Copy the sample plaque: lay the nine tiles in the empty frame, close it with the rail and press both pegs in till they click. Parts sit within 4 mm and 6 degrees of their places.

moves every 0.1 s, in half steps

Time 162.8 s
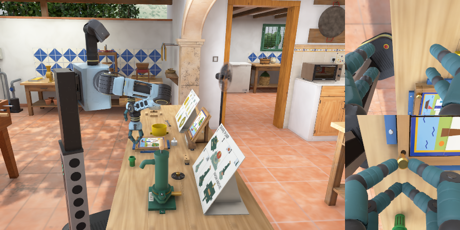C517 R442658634500600499600500507010t519488631i519514631m481505630r481494630e486571581 L424649721501600500600499506069t518542631i519457632m481457631r481542631e354566737

Rt500504499i500491497m500495498r500505498
hold
Rt500506498
R500500497m500494497
R501500496
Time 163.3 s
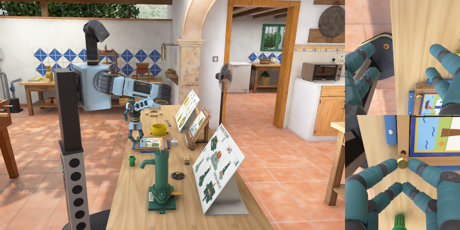C517 R442658634500600499600500508011t519487631i519514631m481505631r481493630e486571581 L424649721501600500600499506069t518542631i519457632m481457631r481542631e354566737

hold
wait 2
R500500497t500508497i500487495m500491496r500509496
R500504497m500490495r500510495
R500508497501500498500
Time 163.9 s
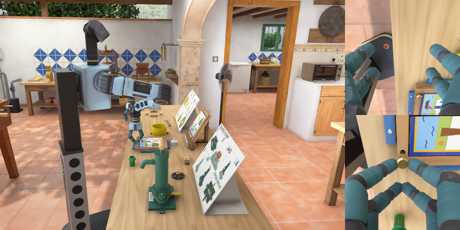C517 R443658634500600499600500508011t519487631i519514631m481505630r481493630e486571580 L424649721501600500600499506069t518542631i519457632m481457631r481542631e354566737

R500512497t500508497
R500512497m500490495
R500512497
R498512499
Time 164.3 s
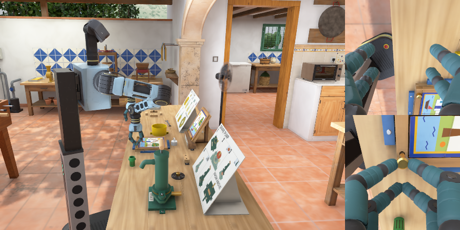C517 R443661633500600500600500507011t519487631i519514631m481505630r481494630e486572581 L424649721501600500600499506069t518542631i519457632m481457631r481542631e354566737

R498512499
R500512497
R500510497
R497510497
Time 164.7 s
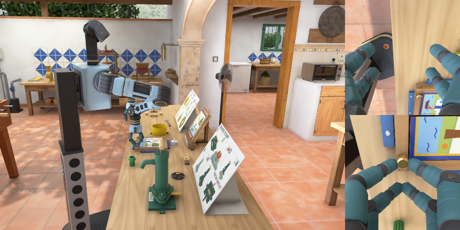C517 R443663634501600500600499508011t519487631i519514631m481505630r481494630e486573581 L424649721501600500600499506069t518542631i519457632m481457631r481542631e354566737

R497510497
R498510499
R500510497
R500510497t500510496i500484493m500487493r500512494
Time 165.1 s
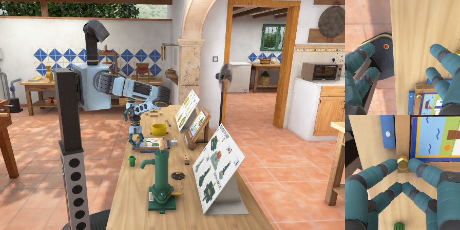C517 R443665634501600500600499508010t519487631i519514631m481505630r481494630e485574581 L424649721501600500600499506069t518542631i519457632m481457631r481542631e354566737

R500512497t500511495i500481492m500485492r500515493
Rt500513494i500479490m500483490r500517491
Rt500514494i500477489m500481489r500519490
Rt500516493i500474487m500478487r500521488
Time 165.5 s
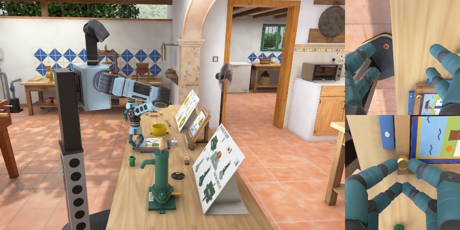C517 R443666634501600500600499508009t519488630i519514631m481505630r481494630e485575581 L424649721501600500600499506069t518542631i519457632m481457631r481542631e354566737

Ri500473486m500478486r500522487
hold
hold
R500500497
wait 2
R498500499
R500500497
hold
Rm500479486r500521487
Rm500480486r500520487
Rt500512495i500481491m500486491r500514491
Rt500503499i500494498m500497498r500502498
Rt500499500i500501500m500504501r500496501
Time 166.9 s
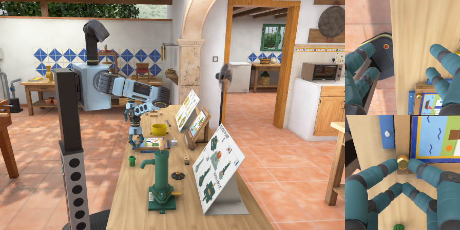C517 R443666633501600500600499508010t519488631i519514631m481505629r481494629e485575581 L424649721501600500600499506069t518542631i519457632m481457631r481542631e354566737

Rt500497500i500503500m500506501r500494501
Rt500495500i500505500m500509501r500491501
Rt500493500i500507500m500513501r500489501
Ri500504500
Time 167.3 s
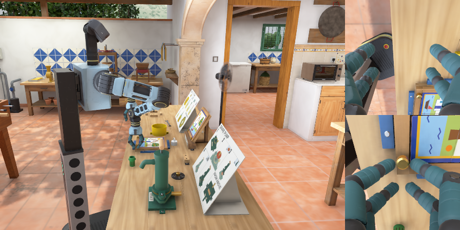C517 R443666633501600500600499508020t519482631i519519631m481514631r481485631e485575581 L424649721501600500600499506069t518542631i519457632m481457631r481542631e354566737

Rt500499500i500501499
R498496499i500499500
R498490499m500501500
R498486499i500499500
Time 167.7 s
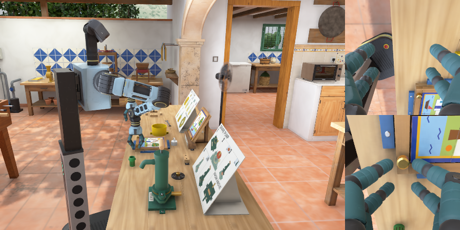C517 R443665633501600500600499508022t519481631i519520631m481520631r481480631e485575581 L424649721501600500600499506069t518542631i519457632m481457631r481542631e354566737

R496484499m500499500
R491484498
R480488496r500501500
R474494496
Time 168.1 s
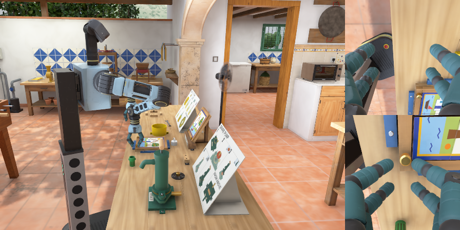C517 R441663634501600500600499507022t519481631i519519631m481520631r481480631e485574582 L424649721501600500600499506069t518542631i519457632m481457631r481542631e354566737

R476502498
R484508497
R491514498
R495518496
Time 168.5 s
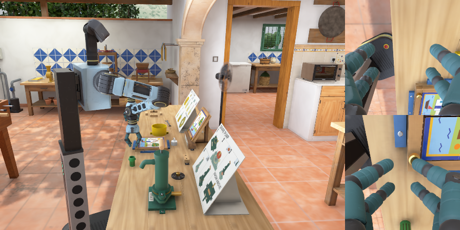C517 R438663633501600500600499507022t519481631i519520631m481519631r481481631e485575583 L424649721501600500600499506069t518542631i519457632m481457631r481542631e354566737

R497522497
R498522496i500498501
R497520497
R497516497
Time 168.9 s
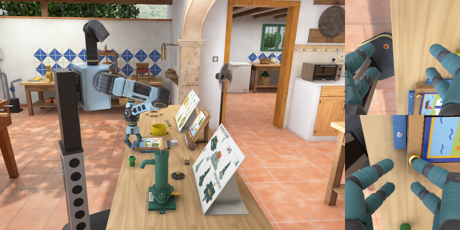C517 R438665633502600501600498507023t519481631i519520630m481519631r481481631e484576583 L424649720501600500600499506069t518542631i519457632m481457631r481542631e354566737

hold
Ri500497502
hold
hold
R495502496t500492500i500506502m500508500r500492500
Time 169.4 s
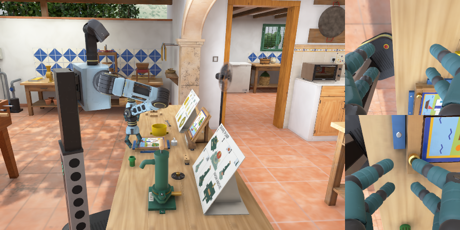C517 R438665633502600501600497507022t519481631i519520630m481520631r481481631e484576583 L424649720501600500600499506069t518542631i519457632m481457631r481542631e354566737

R495486496t500480500i500521502m500520500r500480500
R498464496t500477500i500529501m500522500r500477500
R505440494
R520420486i500510499
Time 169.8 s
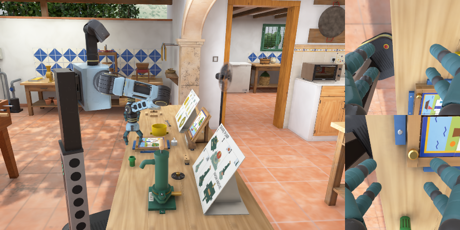C517 R439658633501600500600499508071t519458631i519545632m481540631r481460631e485573582 L424649721501600500600499506069t518542631i519457632m481457631r481542631e354566737

R538408477i500500499
R563410467m500502500
R585418457
R598430450
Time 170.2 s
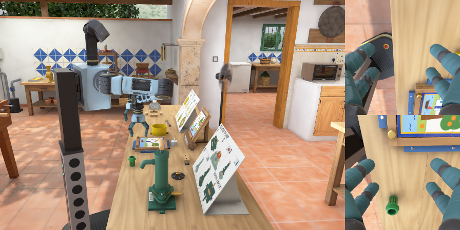C517 R451642627501600500600499508070t519457631i519544631m481542631r481457631e489562570 L424649721501600500600499506069t518542631i519457632m481457631r481542631e354566737

R604436447
R606440444
R606440444
R601444447
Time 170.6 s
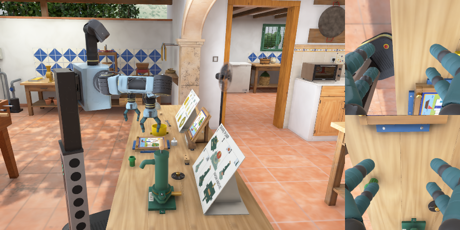C517 R467633619500600500600500508070t519457631i519543631m481543631r481457631e487554549 L424649721501600500600499506069t518542631i519457632m481457631r481542631e354566737

R594448452
R578458459
R561466468e483484462
R537480479
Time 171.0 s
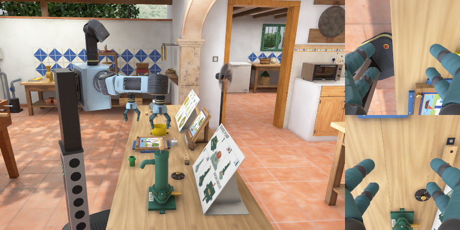C517 R482625612500600500600500508070t519457631i519543631m481543631r481457631e483551538 L424649720501600500600499506069t518542631i519457632m481457631r481542631e354566737

R516490490500500500500
hold
hold
hold
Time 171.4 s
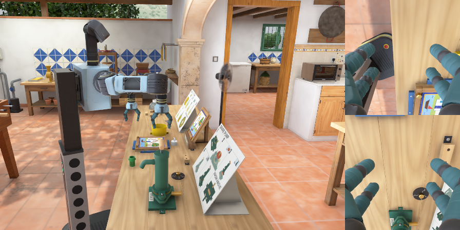C517 R484624611500600500600500508070t519457631i519543631m481543631r481457631e483550537 L424649721501600500600499506069t518542631i519457632m481457631r481542631e354566737

hold
hold
hold
hold
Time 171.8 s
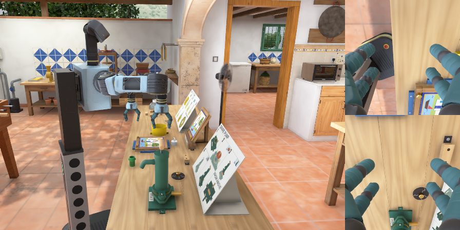C517 R484624611500600500600500508070t519457631i519543631m481543631r481457631e483550537 L424649720501600500600499506069t518542631i519457632m481457631r481542631e354566737

hold
hold
hold
hold
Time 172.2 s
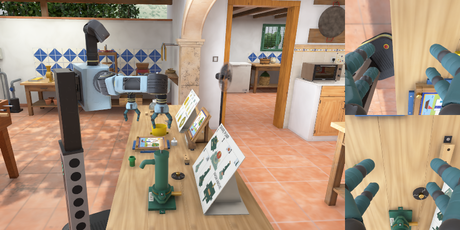C517 R484624611500600500600500508070t519457631i519543631m481543631r481457631e483550537 L424649720501600500600499506069t518542631i519457632m481457631r481542631e354566737

done
